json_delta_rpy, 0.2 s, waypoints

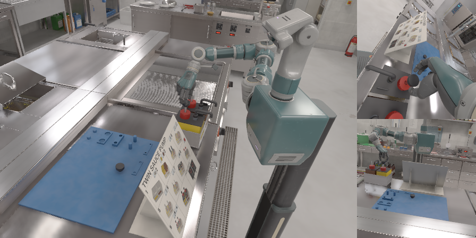R 274 -422 243, 0 -1 -100, 55 84 0, 47, tips 15 16 124, 24 77 125, 6 78 125, -10 41 64, -22 39 58. Base. Camera 475 683 892, -12 -82 -57, -99 10 8

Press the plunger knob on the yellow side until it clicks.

{"arm": {"position": {"x": 0.3, "y": 0.1, "z": 9.5}, "rotation": {"roll": 0.1, "pitch": 0.5, "yaw": 0.0}, "grip": 0.42, "thumb": {"thumb_x": 0.0, "thumb_y": 2.0, "thumb_z": 0.0}, "index": {"index_x": 0.0, "index_y": -2.9, "index_z": 0.0}, "middle": {"middle_x": 1.0, "middle_y": -2.0, "middle_z": 0.0}, "ring": {"ring_x": 0.0, "ring_y": -1.0, "ring_z": 2.0}, "little": {"little_x": 1.0, "little_y": 0.0, "little_z": 2.0}}}
